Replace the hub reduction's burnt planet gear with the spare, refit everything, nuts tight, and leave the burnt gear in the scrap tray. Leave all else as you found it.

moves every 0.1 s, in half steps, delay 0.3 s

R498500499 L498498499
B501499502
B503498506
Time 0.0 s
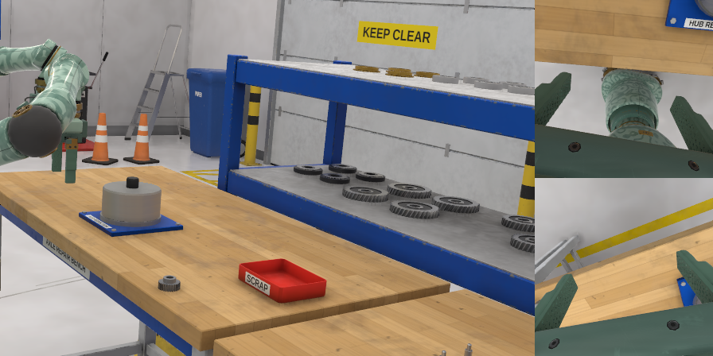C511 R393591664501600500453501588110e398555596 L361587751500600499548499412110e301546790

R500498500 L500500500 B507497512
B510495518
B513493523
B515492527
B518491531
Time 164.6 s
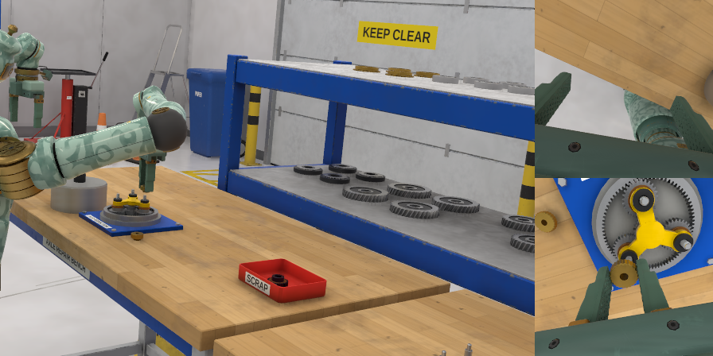C511 R428609735500600500434501575028e447559666 L328587818500600500577500436110e261555797

hold
hold
R498504496
R500508496
R500512498
R498516498
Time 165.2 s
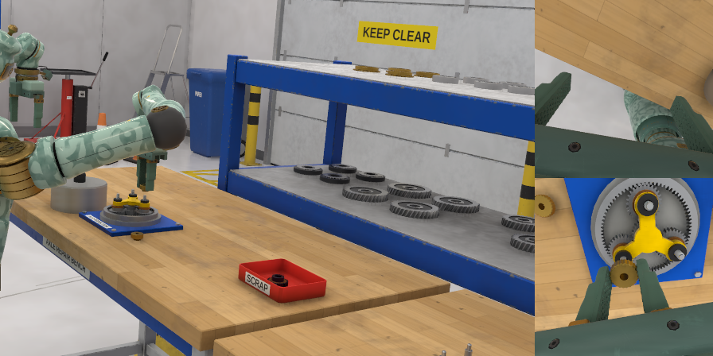C511 R428610735500600500433500574028e447559666 L328587818500600500577500436110e261555797

R498518498
R500516500
R500510500
hold
hold
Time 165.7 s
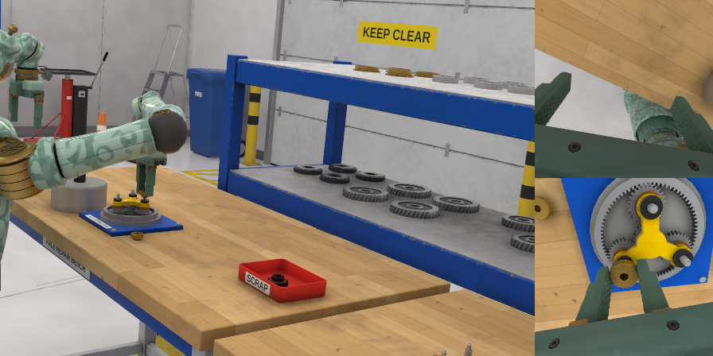C511 R428614735500600500433500574028e448562666 L328587818500600500577500436110e261555797

R500502500500550500500
R500502500500600500500
R502502500500616500500
R502502500500618500500
R502502500500618500500
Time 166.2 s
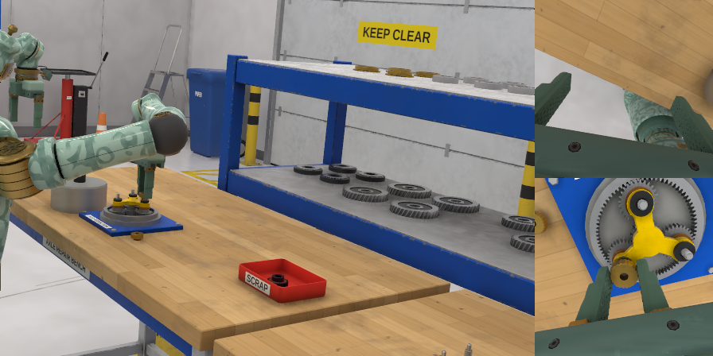C511 R428614735500600500464500593028e448563666 L327587818500600500577500436110e261555797

R502502498500618500500
R502504498500620500500
R500504498498620500500
R500504498498620500500
R500504498500618500500
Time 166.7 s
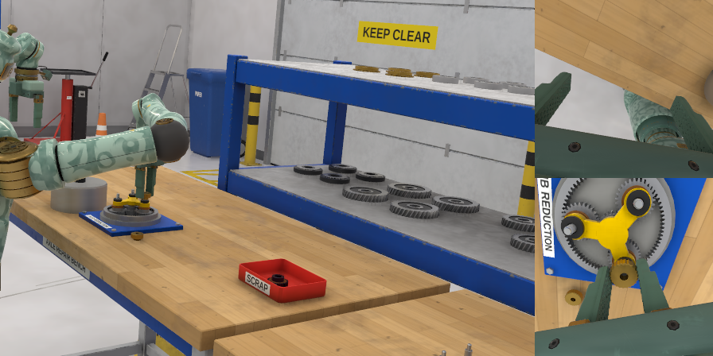C511 R428614735500600500568500573028e449567667 L327587818500600500577500436110e261555797

R500504498500618502500
R500504498498620502500
R500504498498620502500
R500504498498618502500
R498504498500618500500
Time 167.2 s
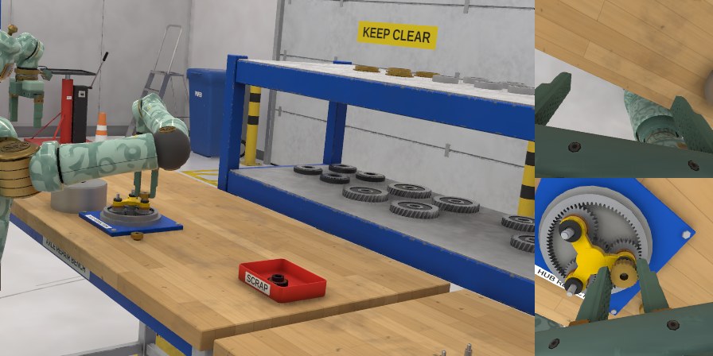C511 R428614735500600500595500470028e450571668 L327587818500600500577500436110e261555797

R498504498500618500500
R498504498498620502500
R498504498498618502500
R498504498498618500500
R498504498498620500500
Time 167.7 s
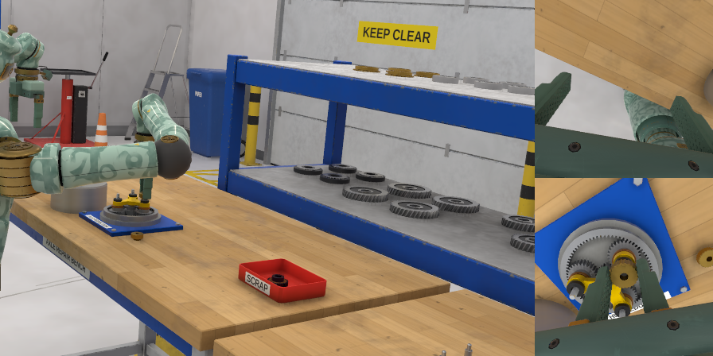C511 R428614735500600501503501400028e451576669 L328587818500600500577500436110e261555797

R498504500498618502500
R498504500498620502500
R500504500500618502500e500516504
R500504500500610502500
R500504500498568500500
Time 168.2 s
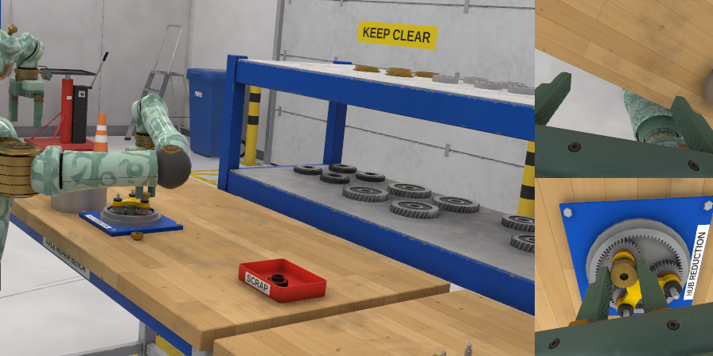C511 R428614735501600500417501444028e451582670 L328587818500600500577500436110e261555797

R500504500500524502510
R500504500500506502500
hold
hold
R498498500500492500500
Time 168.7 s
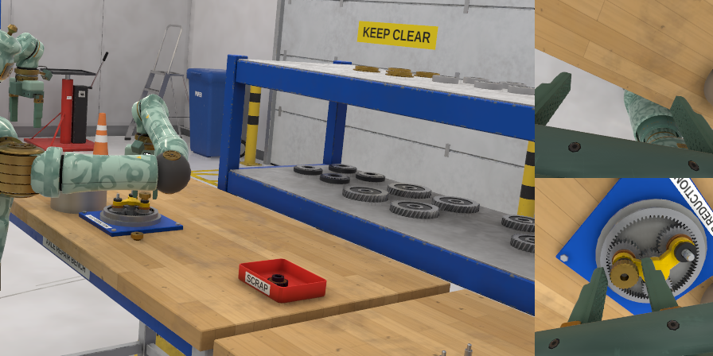C511 R429615735500600500400500494038e451584671 L328587818500600500577500436110e261555797

R500500500500450500500
R500500500502406500500
R498498498502386500500
R498498498502384500500
R500498500502382500500
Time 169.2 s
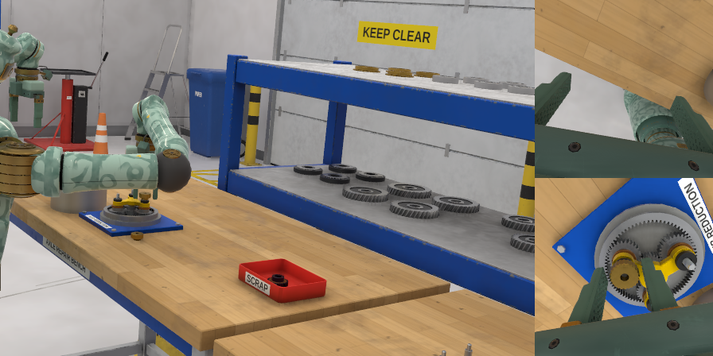C511 R428615735500600500409500457038e451582670 L328587818500600500577500436110e261555797

R500498500502382500500
R500498498500384500500
R498498498500384500500
R498498500502384500500
R500498500502382500500
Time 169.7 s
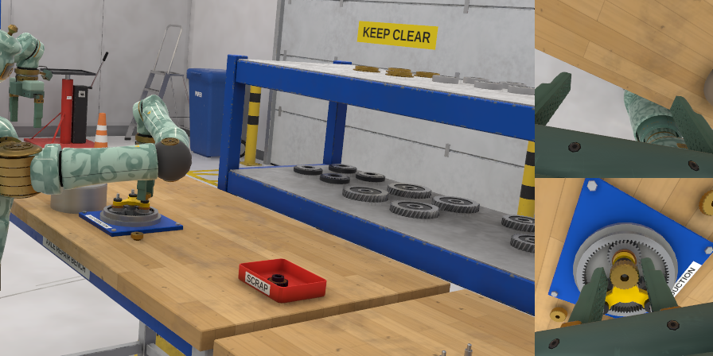C511 R428615735500600500499500400038e450575668 L328587818500600500577500436110e261555797

R500498498502382500500
R500498500502382500500
R500498500502384500500
R498498498500384500500
R498498498500382500500
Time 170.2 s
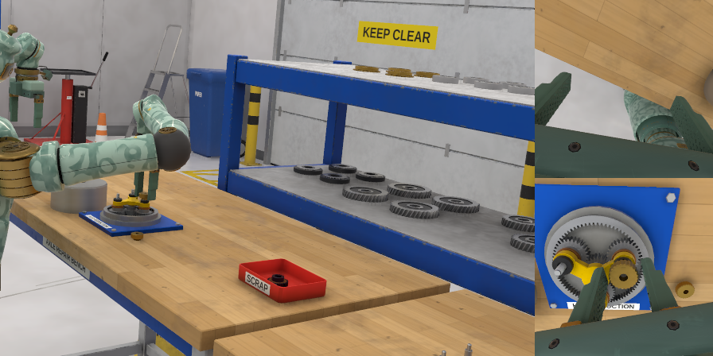C511 R428615735500600500589500455038e450569667 L328587818500600500577500436110e261555797

R500500500502384500500
R500500500502384500500
R500498498500384500500
R498498498500384500500
R498498500502384500500
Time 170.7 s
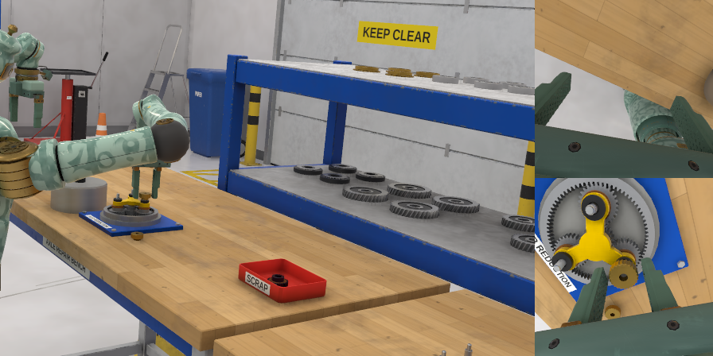C511 R428615735500600500572500570038e449565666 L328587818500600500577500436110e261555797

R500498500500384500500
R500498500500382500500
R498498500500384500500
R498498498500392500462
R500500498500434500500
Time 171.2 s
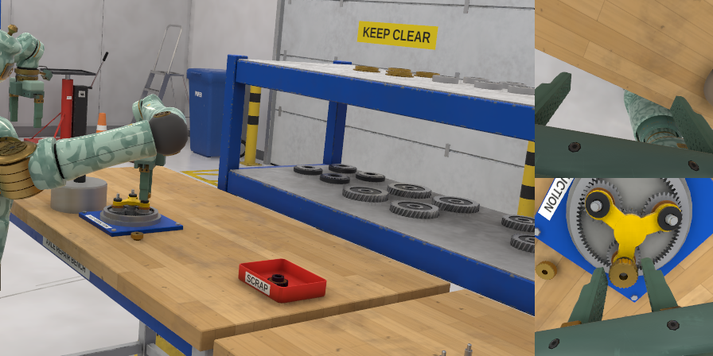C511 R428615735500600500479500598038e448561666 L328587818500600500577500436110e261555797

R500500500500478500500
hold
R500500500500508500500
R500500500500550500500
R500500500500594500500
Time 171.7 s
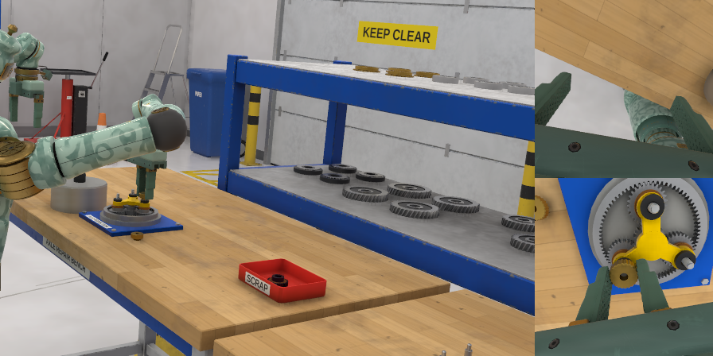C511 R428615735500600500433500574028e447560666 L328587818500600500577500436110e261555797

R500500500500612500500
R500500500500616500500
R500500500500618500500
R500500500500618500500
R500500500500618500500
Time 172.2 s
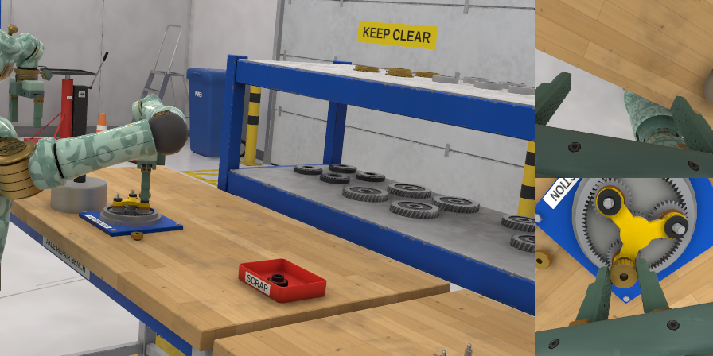C511 R428615735500600500520500598028e448562666 L327587818500600500577500436110e261555797

R500500498500618500500
R500500498498616500500
R500500500498616500500
R500500500500618500500
R500500500500616500500
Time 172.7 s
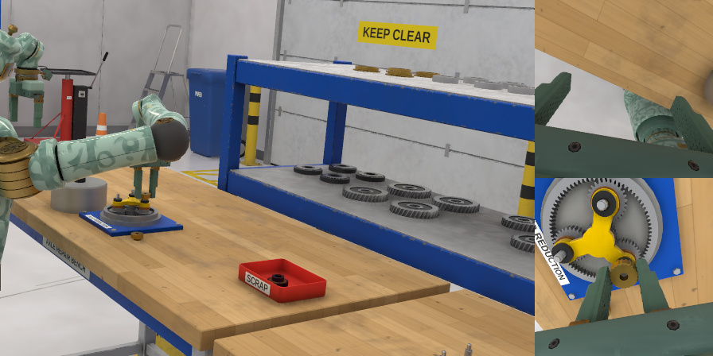C511 R428615735500600500593500536028e449566667 L327587818500600500577500436110e261555797

R500500498500618500500
R500502498500616500500
R500502498500616500500
R500502500500618500500
R500502500500616502500e503528506
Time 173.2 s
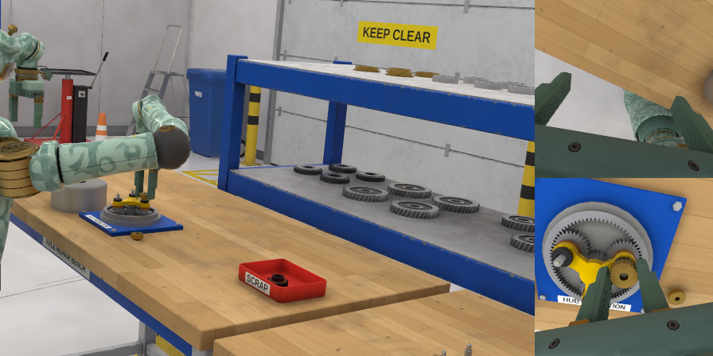C511 R428615735500600500573500431028e450570667 L327587818500600500577500436110e261555797

R500502500500616502500
R500502498498618500500
R500502498498616500500
R500502500498618500500
R500502500498618500500
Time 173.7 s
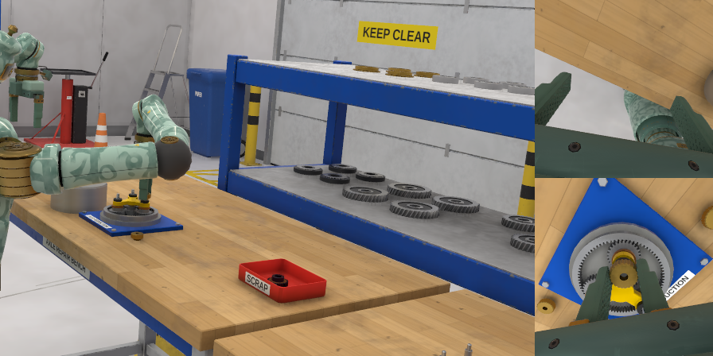C511 R428615735500600500470500405028e451577669 L327587818500600500577500436110e261555797

R500502500498618500500
R500502500500608500500
R500502498500568502500
R500502500500524502500
hold
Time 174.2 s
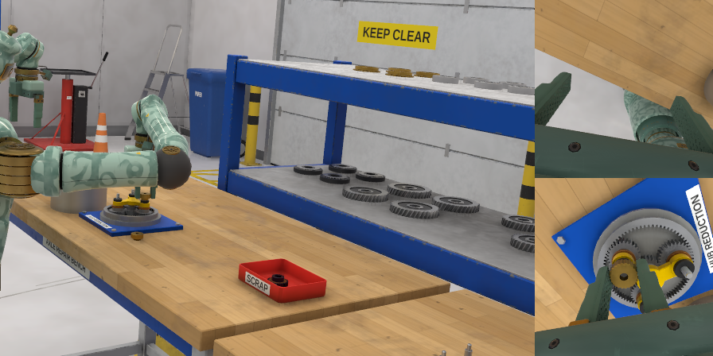C511 R428615735501600500401501483028e451582671 L327587818500600500577500436110e261555797

hold
R500502500500500500510
hold
hold
hold
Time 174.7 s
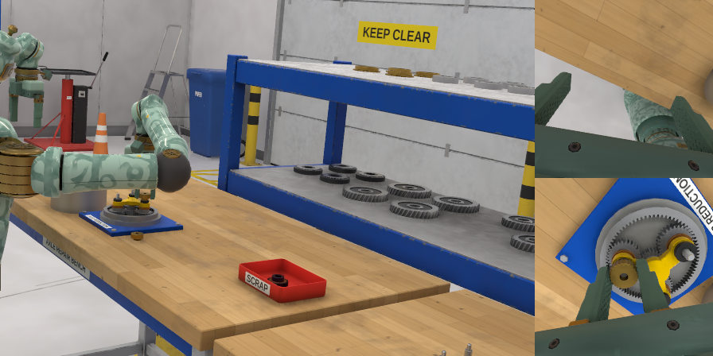C511 R428615735501600500400501495038e451583671 L327587818500600500577500436110e261555797

R498498498500490500500
R498498498500448500500
R500498498500406500500
R500498500502388500500
R498498500502384500500
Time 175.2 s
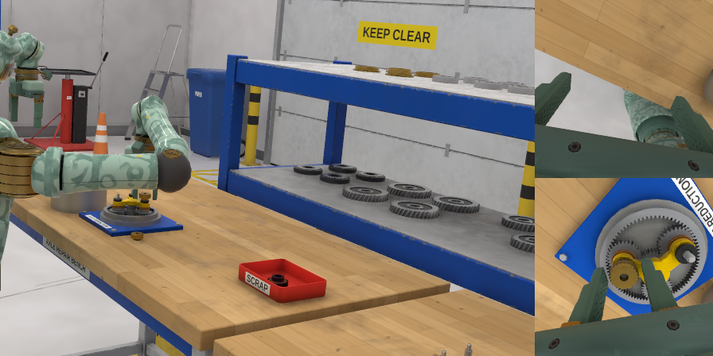C511 R428615735500600500403500477038e451582670 L328587818500600500577500436110e261555797

R498500498500382500500
R500498498500382500500
R500498500502384500500
R500498500502382500500
R498498500500382500500
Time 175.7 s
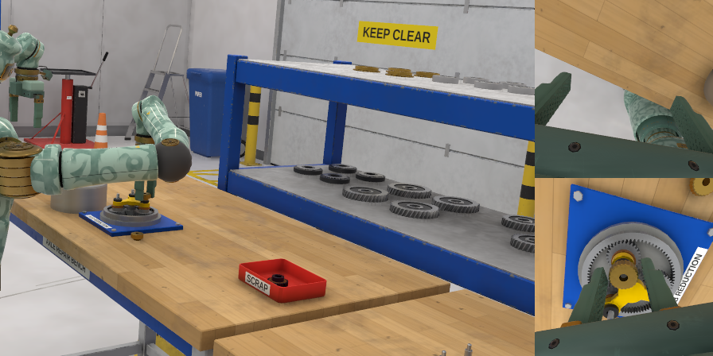C511 R428615735500600500487500401038e451576668 L328587818500600500577500436110e261555797

R498498500500384500500
R500498498502384500500
R500498498502384500500
R500498498500382500500
R500498500500382500500
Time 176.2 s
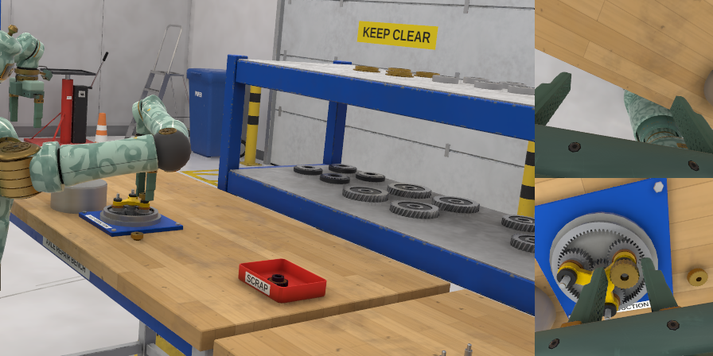C511 R428615735500600500584500445038e450570667 L328587818500600500577500436110e261555797

R498500500502384500500
R498500500502384500500
R500498498500384500500
R500498498500384500500
R500498500500382500500
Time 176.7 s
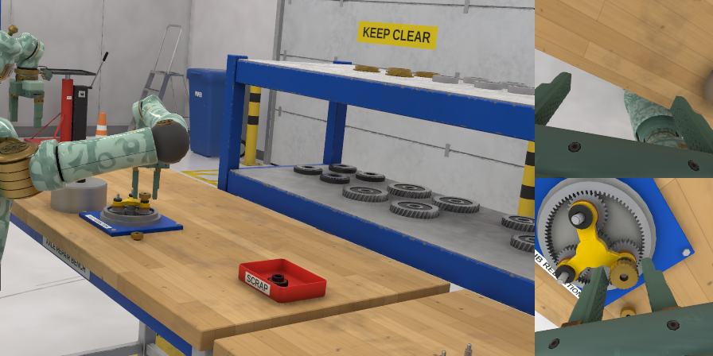C511 R428616735500600500586500552038e449566667 L328587818500600500577500436110e261555797

R498498500500384500500
R498498500500384500500
R500498498500382500500
R500498498500382500500
R500500498500390500462
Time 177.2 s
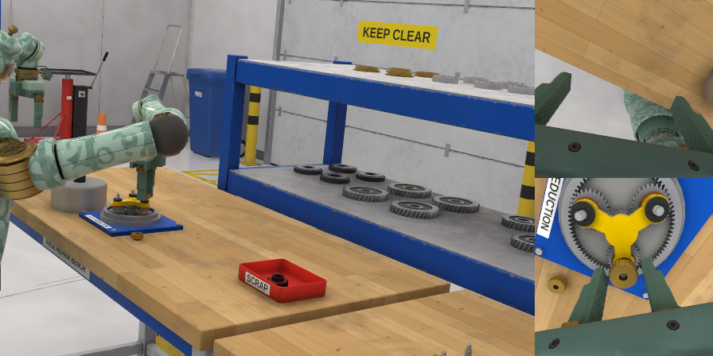C511 R428615735500600499502501600038e448562666 L328587818500600500577500436110e261555797

R498500500500434500500
R500498500500478500500
hold
R500498498500510500500
R500500498500552500500
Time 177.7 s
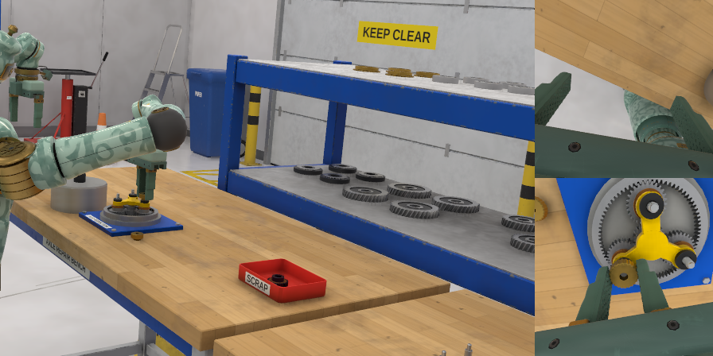C511 R428615735500600500433500574028e447560666 L328587818500600500577500436110e261555797

R500500498500594500500
R500500500500614500500
R498500500500616500500
R498500500500618500500
R498500500500618500500
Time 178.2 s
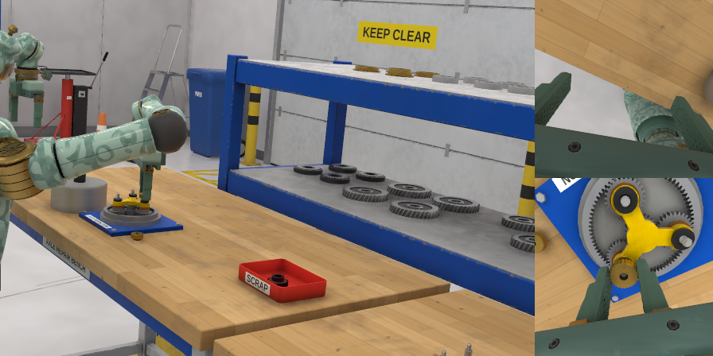C511 R428615735500600500497500600028e448561666 L328587818500600500577500436110e261555797

R500500500500618500500
R500500500500616500500
R500500500500616500500
R500500500500616500500
R500500500500618500500
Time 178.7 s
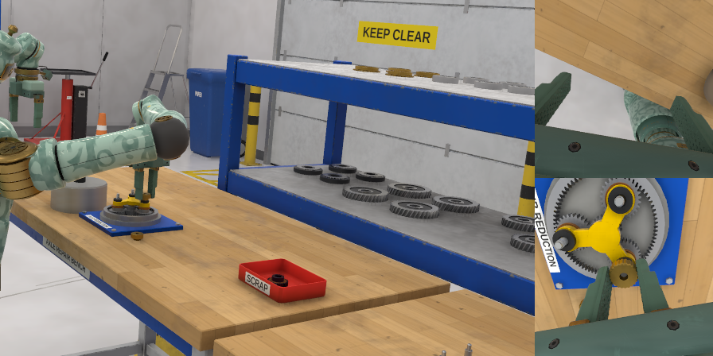C511 R428615735500600500589500546028e449565666 L328587818500600500577500436110e261555797

R500500500500618500500
R500500500500618500500
R500500500500616502500
R500500500500618502500
R500500500500616500500
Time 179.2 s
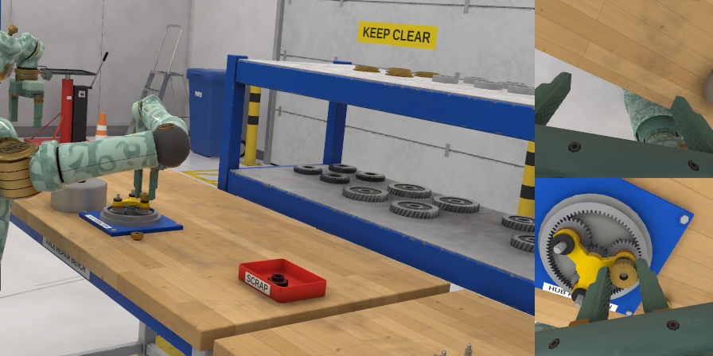C511 R428615735500600500580500440028e450569667 L327587818500600500577500436110e261555797

R500500500500618500500e503528506
R500500500498618500500
R500500500498618500500
R500502500498616500500
R500502498498616500500
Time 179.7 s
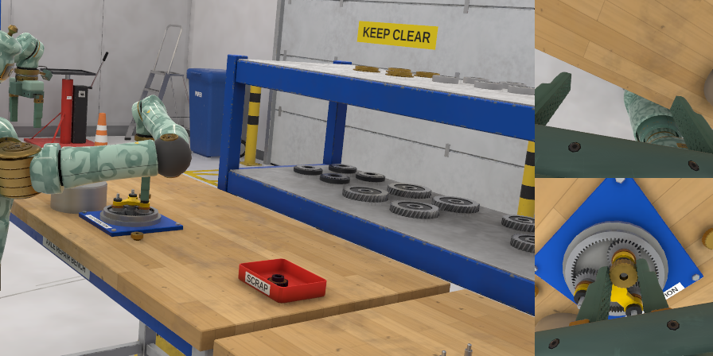C511 R428615735500600500491500400028e451576668 L327587818500600500577500436110e261555797

R500502498498616502500
R500502498498618502500
R500502498498608500500
R500502498500566500500
R500502498500524502500
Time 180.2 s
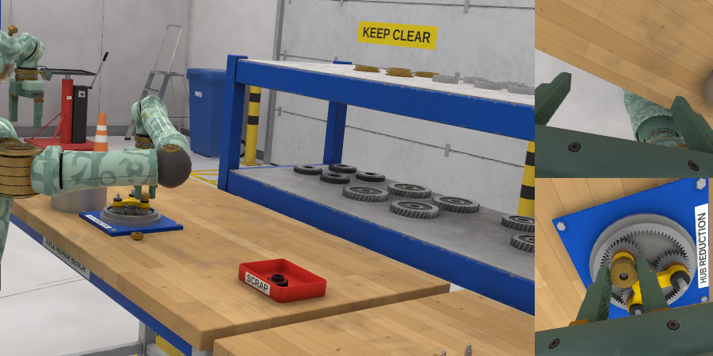C511 R428615735501600500406501465028e451582670 L327587818500600500577500436110e261555797

hold
hold
R500502498500498500510
hold
hold
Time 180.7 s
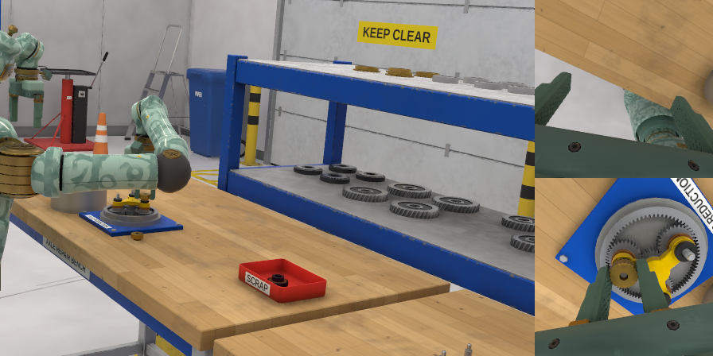C511 R428615735501600500400501495030e451583671 L327587818500600500577500436110e261555797

hold
R498498500500476500500
R498498500500432500500
R498498498500404500500
R498498498500396500500
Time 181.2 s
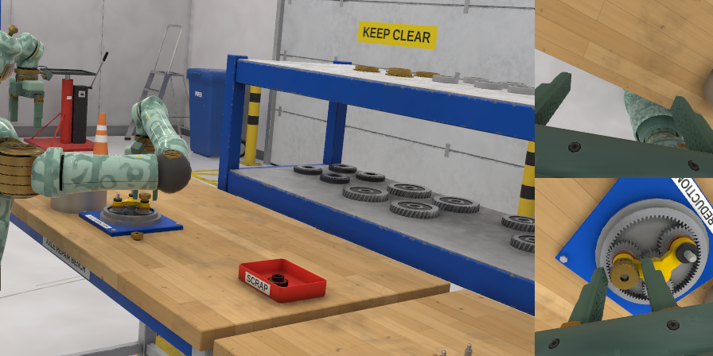C511 R428616735501600500401501487038e451583670 L328587818500600500577500436110e261555797

R498498500502394500500
R500498500502396500500
R500498500500396500500
R500498500500396500500
R498498500502396500500
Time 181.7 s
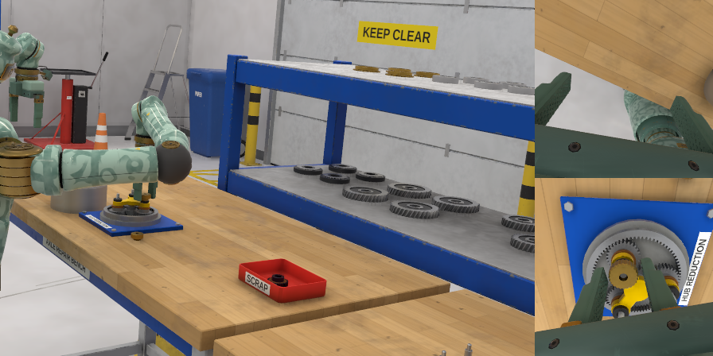C511 R428616735500600500455501411038e451577669 L328587818500600500577500436110e261555797

R498498498502394500500
R500498498500394500500
R500498498500394500500
R500498500502394500500
R500498500502396500500
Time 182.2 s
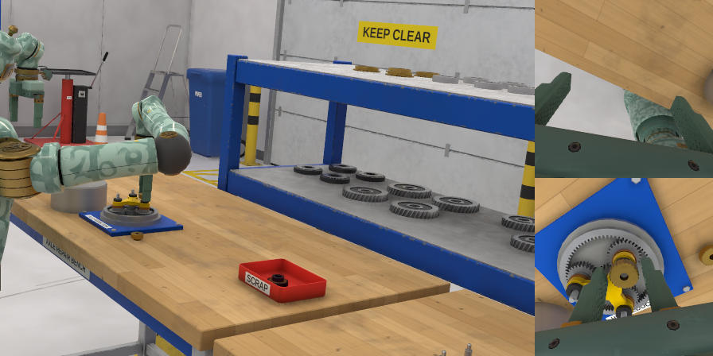C511 R428616735500600500551500414038e450572668 L328587818500600500577500436110e261555797

R498500498500396500500
R498498500500396500500
R500498500500394500500
R500498498502394500500
R500498498502396500500
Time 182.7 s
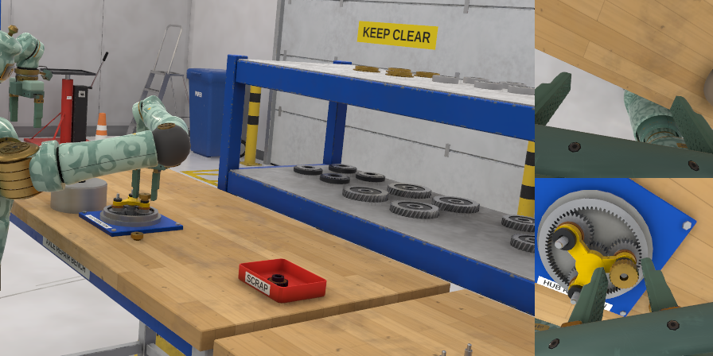C511 R428616735500600500600500509038e449567667 L328587818500600500577500436110e261555797

R498498498500396500500
R498500500500418500462
R500498500500462500500
hold
R500498500500500500500
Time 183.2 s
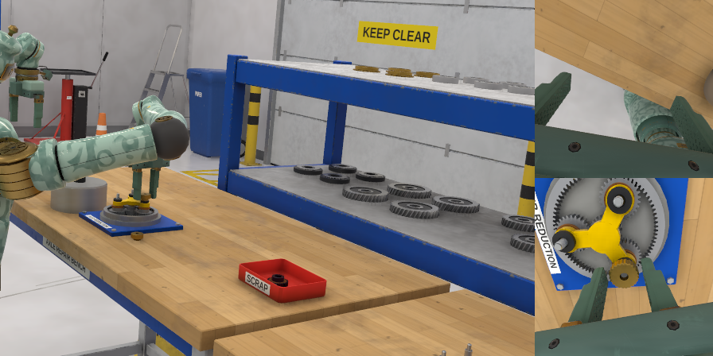C511 R428616735500600500558500581028e449564666 L328587818500600500577500436110e261555797

R500500500500524500500
R500500500500568500500
R500500498500596500500
R500500498500604500500
R498500498500606500500
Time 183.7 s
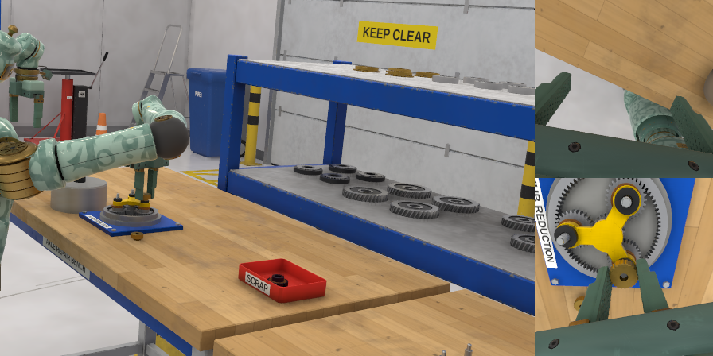C511 R428616735500600500581500558028e449565667 L327587818500600500577500436110e261555797

R498500500500606500500
R498500500500606500500
R498500498500606500500
R498500498498604500500
R498500498498606502500
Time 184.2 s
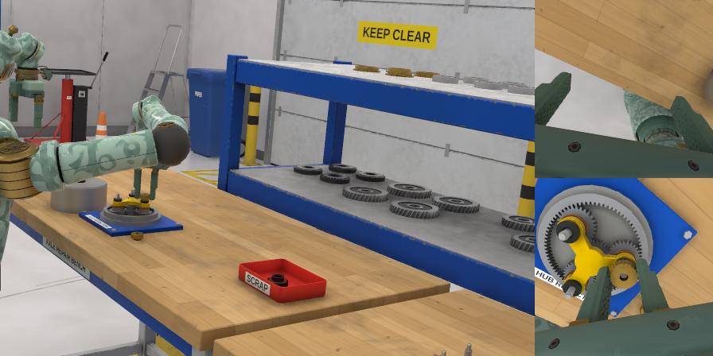C511 R428616735500600500596500471028e450568667 L328587818500600500577500436110e261555797

R498500500500606500500
R498500500500606500500
R498500500500606500500
R498500500498606500500
R498500500498604500500
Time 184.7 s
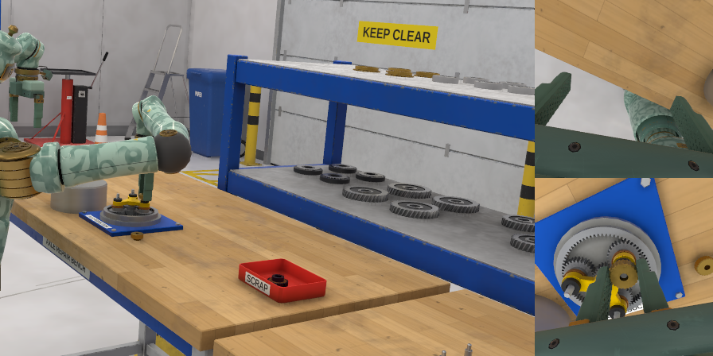C511 R428616735500600500526500404028e450573668 L328587818500600500577500436110e261555797

R498500500500604500500e501528506
R498500500500606502500
R498500500500608502500
R498500500498584500500
R498500498498540500500
